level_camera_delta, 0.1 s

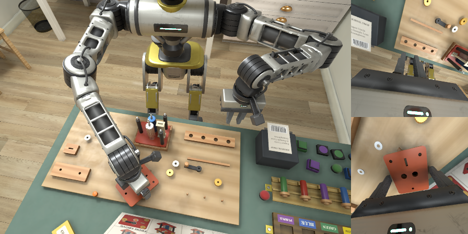R -130 703 185, 0 100 -1, 68 0 -73, 101. L 182 558 345, 0 100 0, -100 0 6, 21. Base. Camera 742, 0 84 54, 100 0 0

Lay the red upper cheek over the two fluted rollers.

R500499500500500500477 L500500500 B500500500
